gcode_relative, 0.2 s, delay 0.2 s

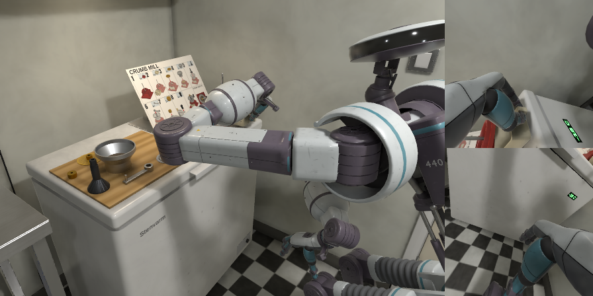R 249 131 521, 0 0 -100, 100 8 0, 119, tips 21 -14 152, 30 130 154, 6 130 155. L 742 -38 907, 50 11 -86, -37 93 -10, 0, tips 24 -43 153, 25 -71 155, 9 -56 79. Base. Camera -236 824 1428, 72 -51 -47, -57 -82 1

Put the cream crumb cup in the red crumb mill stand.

T2 G91 G1 X0.0 Y0.0 Z0.0 A0.5 B0.0 C-1.2 S0.5
